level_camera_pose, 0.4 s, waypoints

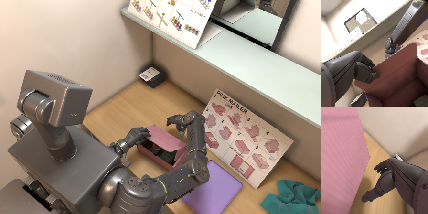R 70 1097 770, -4 100 4, -69 -6 72, 76, tips 12 -5 105, 17 84 106, 4 83 106, -10 84 102, -23 82 89. L -56 1002 666, 68 56 47, -39 82 -43, 0, tips 13 -34 104, 17 -43 105, 2 -43 104, -11 -42 102, -23 -41 91. Base. Camera 2052, 0 77 64, 100 0 0
R517774442496600504431494572076t500500500i500500500m500500500r500500500l500500500 L486750417568556547461582457000t500500500i500500500m500500500r500500500l500500500 B500500500

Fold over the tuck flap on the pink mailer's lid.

R517774443496600503430495571076m500501500l500501500 L486751417568556546462582457000t503466479i499521488m502507495r500503499l501502499
